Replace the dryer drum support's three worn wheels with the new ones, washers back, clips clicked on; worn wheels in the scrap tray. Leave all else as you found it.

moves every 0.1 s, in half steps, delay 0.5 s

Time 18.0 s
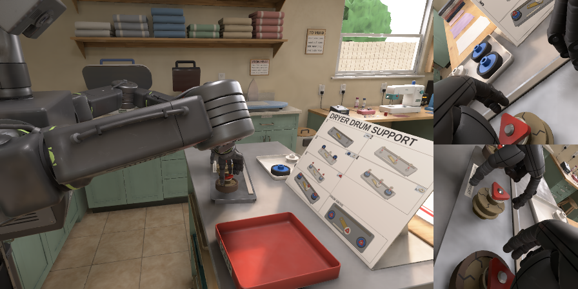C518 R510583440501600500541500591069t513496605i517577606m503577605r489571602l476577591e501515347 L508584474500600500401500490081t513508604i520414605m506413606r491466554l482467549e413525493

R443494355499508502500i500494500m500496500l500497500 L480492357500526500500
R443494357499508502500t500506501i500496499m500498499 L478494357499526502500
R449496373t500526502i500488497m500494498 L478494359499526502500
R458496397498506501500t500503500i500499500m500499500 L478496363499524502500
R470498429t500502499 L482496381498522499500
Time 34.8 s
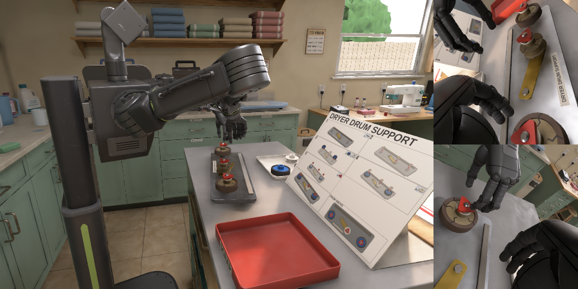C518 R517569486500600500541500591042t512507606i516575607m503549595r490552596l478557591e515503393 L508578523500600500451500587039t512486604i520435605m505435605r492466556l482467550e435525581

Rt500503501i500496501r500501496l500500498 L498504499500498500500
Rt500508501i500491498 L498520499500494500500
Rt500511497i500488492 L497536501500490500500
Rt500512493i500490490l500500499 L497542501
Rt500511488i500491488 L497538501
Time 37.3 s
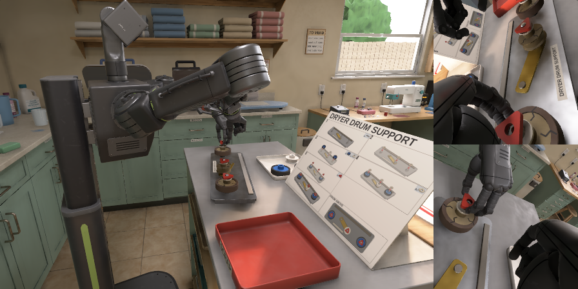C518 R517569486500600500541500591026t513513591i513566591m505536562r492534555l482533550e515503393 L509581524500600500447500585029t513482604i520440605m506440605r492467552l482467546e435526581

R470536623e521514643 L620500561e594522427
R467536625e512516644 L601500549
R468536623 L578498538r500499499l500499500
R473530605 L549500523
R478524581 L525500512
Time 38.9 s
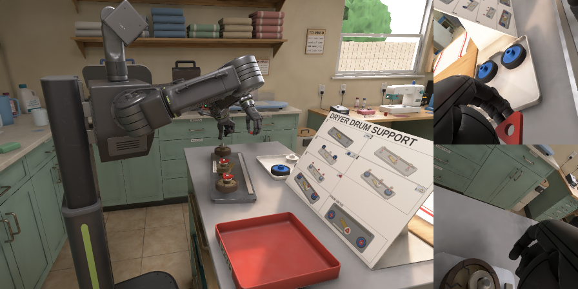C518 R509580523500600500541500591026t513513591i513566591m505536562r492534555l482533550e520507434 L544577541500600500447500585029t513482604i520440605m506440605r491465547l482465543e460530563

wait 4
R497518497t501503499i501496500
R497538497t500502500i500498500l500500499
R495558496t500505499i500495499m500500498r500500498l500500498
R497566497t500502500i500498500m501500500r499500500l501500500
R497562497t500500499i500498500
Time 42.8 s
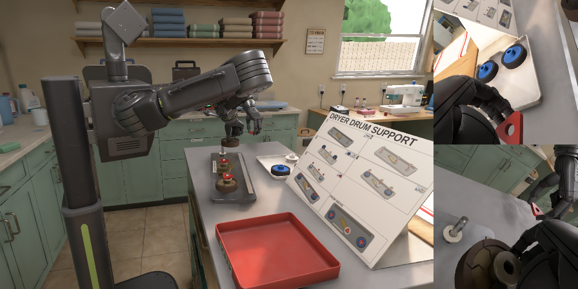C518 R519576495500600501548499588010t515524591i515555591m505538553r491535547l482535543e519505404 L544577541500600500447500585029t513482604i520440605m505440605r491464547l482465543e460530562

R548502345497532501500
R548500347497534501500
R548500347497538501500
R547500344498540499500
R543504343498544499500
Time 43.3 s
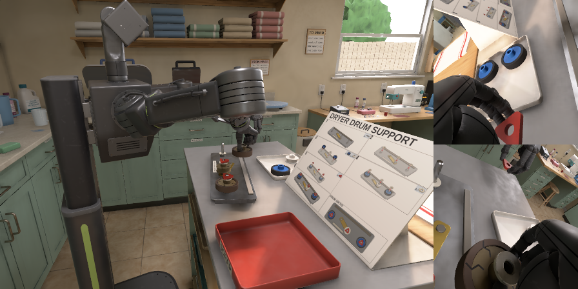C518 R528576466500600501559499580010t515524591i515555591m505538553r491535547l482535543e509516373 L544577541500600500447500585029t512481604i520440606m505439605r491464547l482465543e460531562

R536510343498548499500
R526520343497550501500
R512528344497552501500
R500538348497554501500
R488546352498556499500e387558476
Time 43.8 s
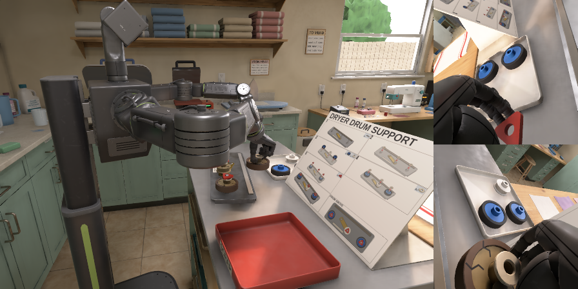C518 R538576437500600501577499564010t515524591i515555591m505538553r491535547l482535543e489531352 L544577541500600500447500585029t512481604i520440606m505439605r491464547l482465543e460531562

R482550356498556499500e391552484
R480552362498556499500e398546491
R481546377497550501500e414534495 Lt502490498i500505499
R483538399497542501500e432524498
R487526429497530501500e457516501
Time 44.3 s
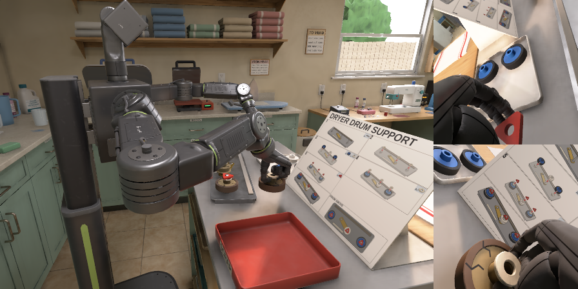C518 R541581409500600501594500535010t515524591i515555591m505538553r491535547l482535543e468543344 L544577541500600500447500585029t512481604i520440606m505439605r491464547l482465543e460531562

R490516458
hold
hold
R496498499
hold
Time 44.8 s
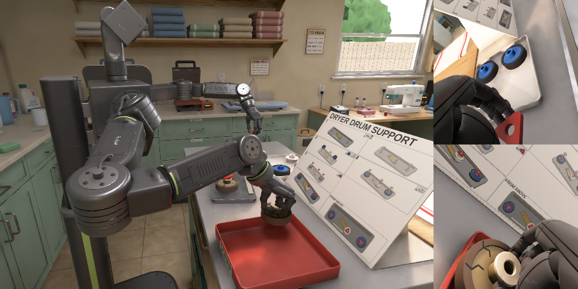C518 R538589387500600501600500506010t515524591i515555591m505538553r491535547l482535543e452550343 L544577541500600500447500585029t513481604i520440606m505439605r491464547l482465543e460531562

hold
hold
hold
R497496503
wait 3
R497518507
R498536512
R498550512
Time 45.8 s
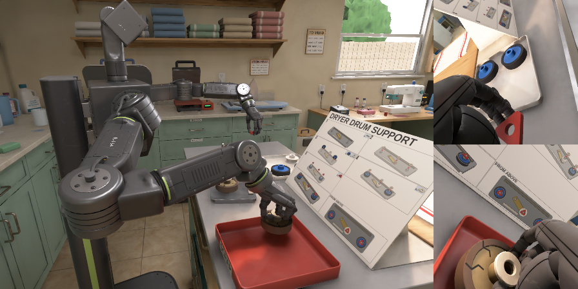C518 R538590384500600500600500502010t515524591i515555591m505538553r491535547l482535543e450551343 L544577541500600500447500585029t513481604i520440606m505440605r491464547l482465543e460531562

R496550509e507506503
R495536507
R496520505t501505498i500495498r500501500 Lt500490498i499505499
Rt500502499i500498499
Rt500499500i500501500r500499500
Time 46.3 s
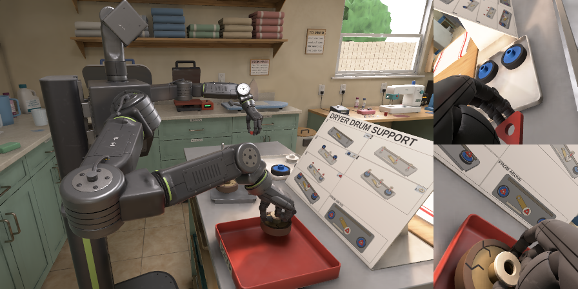C518 R538595385500600500600500502010t515524591i515555591m505538553r491535547l482535543e451550343 L544577541500600500447500585029t513481604i520440606m505440605r491464547l482465543e460531562

Rt500499500r500499500
Rt499498500i500502500
Rt500497500i500502500
Rt499494501i499506500m500500501r500500501l500500501
Rt499494500i499506500m500499504l500499503
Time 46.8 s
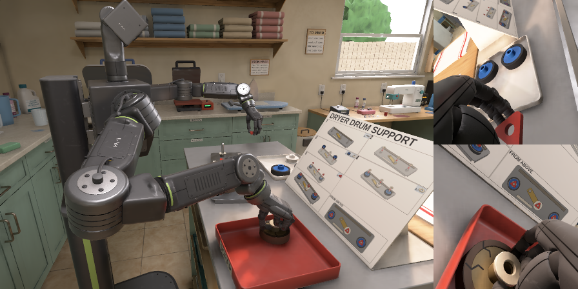C518 R538599386500600500600500502011t515523591i515555591m505538553r491536547l482535542e451551343 L544577541500600500447500585029t513481604i520440606m505439605r491464547l482465543e460531562

Rm500498506r500499505l500498505
Rt500498499m500499506r500499504l500499503
Rm500500505
R499490504m500500504r500500502l501500501
R500482506
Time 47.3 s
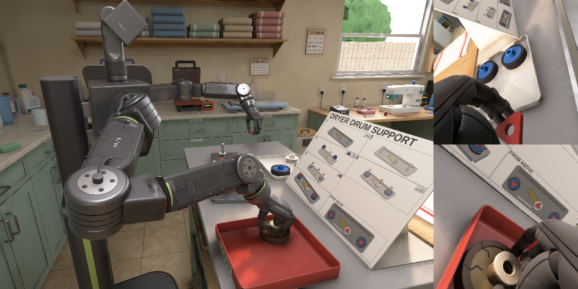C518 R538599386500600500600500502019t514518591i514561592m505538554r491535548l482535543e451551343 L544577541500600500447500585029t513481604i520440606m505439605r491464547l482465543e460531562

R500480506r500500502
Rr500500502l500500501
Rl500500501
Rr500500502l500500501
Rl500500501
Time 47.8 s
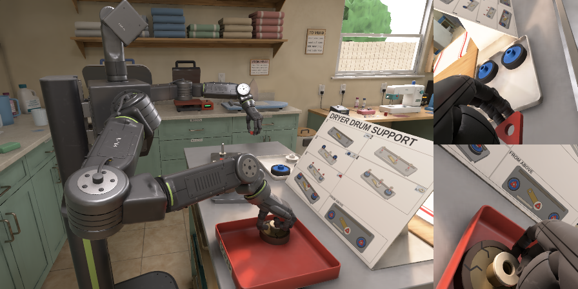C518 R538599386500600500600500502022t514516590i514563592m505536562r492534553l482533547e452551343 L544577541500600500447500585029t513481604i520440606m505439605r491464547l482465543e460531562

Rt500505500i500495500l500500502
hold
Ri500495500
Ri501495500
Rt500498500i500499500
Rt500501499i500497498m500500499r500500498l501500499
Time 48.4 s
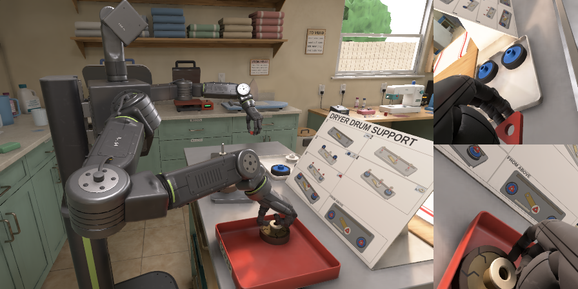C518 R538597387500600500600500502021t514516590i514562592m505536562r492534556l482533549e452551343 L544577541500600500447500585029t513481604i520440606m505439605r491464547l482465543e460531562

Rt500503499i500497498m500500497l501500498
Rt501505499i501496499r500500497
R497486501m500500497l500500498
R497466503500498500500i501495499m500500497r500500498l500500498
R498448523500488500500t500505499r500500498l500500498e513494499
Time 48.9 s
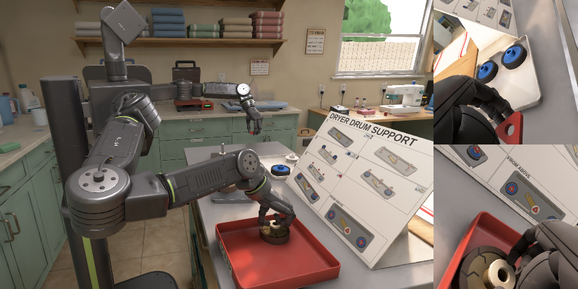C518 R538597387500600500600500502016t514518590i514558592m505536562r492534555l482533550e452551343 L544577541500600500447500585029t513481604i520440606m505439605r491464547l482465543e460531562

R498442557500474500500t500506498i501493498m500500498r500500498l500500498e534490500
R498448595500460500500
R497460625498452499500t500507497i501492497m500500498r500500498l501501498
R497470642500448500500
R495474652500448500500
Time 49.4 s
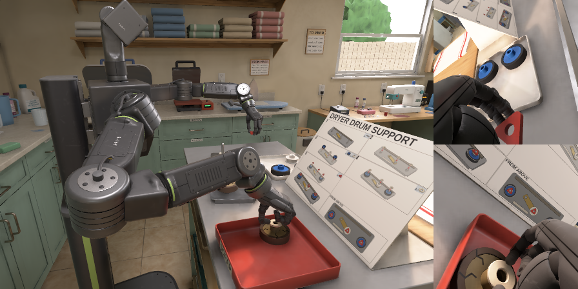C518 R538594387500600500600500503014t514520591i515557592m505536557r492533552l482533547e453550343 L544577541500600500447500585029t513481604i520440606m505439605r491464547l482465543e461531562

R494476656500452500500m500501498r500501498l500500498
R495478659502454501500
R494478661502460501500
R494478661502464501500
R494478661503470499500
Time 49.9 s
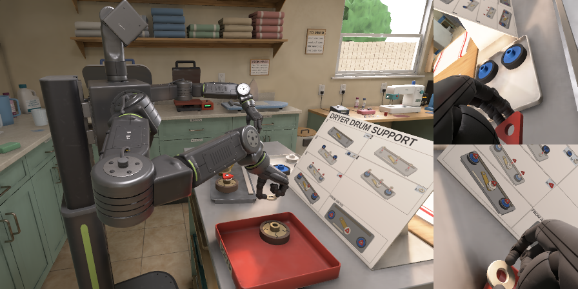C518 R538586409500600499595500532014t514520591i514557592m506536555r492533550l482534545e467544344 L544577541500600500447500585029t513481604i520440606m505439605r491464547l482465543e461531562

R494478661503476499500m500501499r500501499l500501500
R494478661503482499500e622428628
R496476661
R503478660502496501500
R517482658502504501500
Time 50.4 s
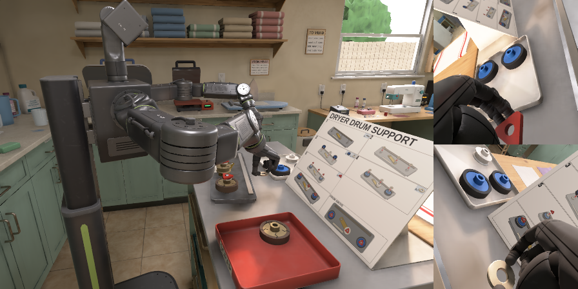C518 R538582439500600499583501555015t514520591i514557592m506537554r492534548l482534543e493530355 L544577541500600500447500585029t513481604i520440606m505439605r491464547l482465543e460531562

R543494640502510501500
R579506614503518499500
R611520581501524498500e540506609
R633528549501530498500e530516591
R646534528501534496500e524524582
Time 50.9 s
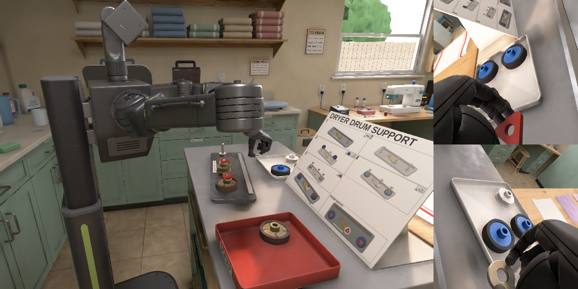C518 R539578468499600499579501561015t514520591i514557592m505538553r492535547l482535543e514517380 L544577541500600500447500585029t513481604i520440606m505439605r491464547l482465543e460531562

R653538515501538496500e519528578
R652538511501542496500
R651538508501544496500
R635534506501540496500
R607528505501534496500
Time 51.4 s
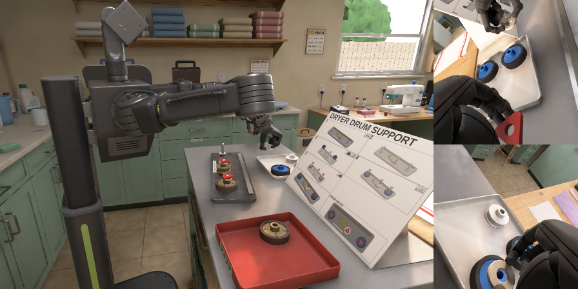C518 R558581485499600499587502549015t514520591i514557592m505538553r492535547l482535543e522517401 L544577541500600500447500585029t513481604i520440606m505439605r491464547l482465543e460530562

R575518501501524496500
hold
R520502497
R507500498501504498500
hold
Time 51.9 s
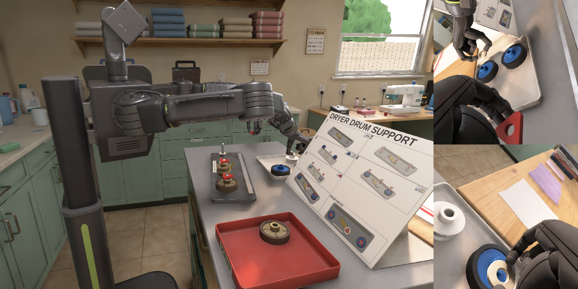C518 R585588487499600499597501526015t514520591i514557592m505538553r492535547l482535543e525524417 L544577541500600500447500585029t513481604i520440606m505439605r491464547l482465543e460530562

hold
hold
R499514497
R497528497
R497536497
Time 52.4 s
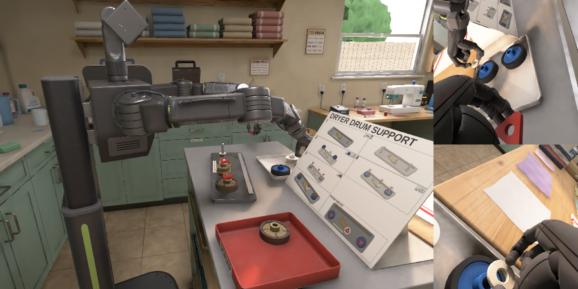C518 R590590487500600500598500519015t514520591i514557592m505538553r492535547l482535543e525526422 L544577541500600500447500585029t513481604i520440606m505439605r491464547l482465543e460530562

R497536497
hold
Rt500505498i501493497r500501500
R496504499t500502499i500498499
Rt500499500i500501500r500499500
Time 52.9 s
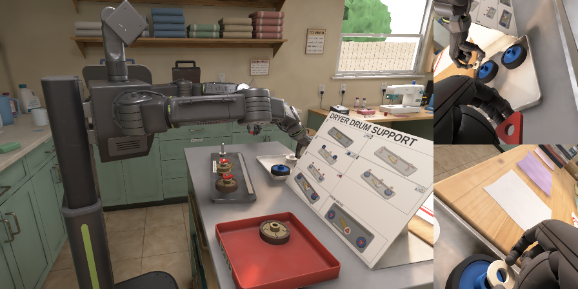C518 R590593487500600500598500519015t514520591i514557592m505538553r492535547l482535543e525528422 L544577541500600500447500585029t513481604i520440606m505439605r491464547l482465543e460530562

Rt500498500i500502500r500499500
Rt500497500i500502500
Rt499496500i499505500m500499501r500500501l500499501
R498498499i499505500m500499505l500499503
Rm500498506r500499505
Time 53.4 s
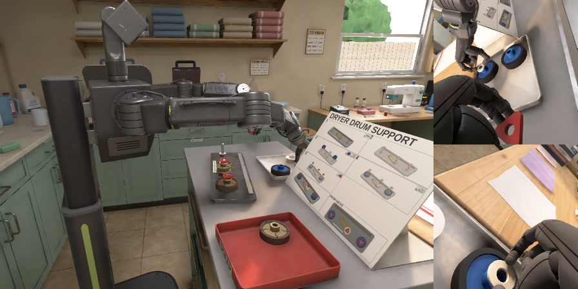C518 R590596487500600500598500519015t514520591i514558592m505538553r492536547l482535543e525529422 L544577541500600500447500585029t513481604i520440606m505439605r491464547l482465543e460530562

Rm500499506r500499504l501499505
Ri500500499m500500505
R496500499r500500502l500499503
R496508499
R496516499m500500501r500500502l500500501
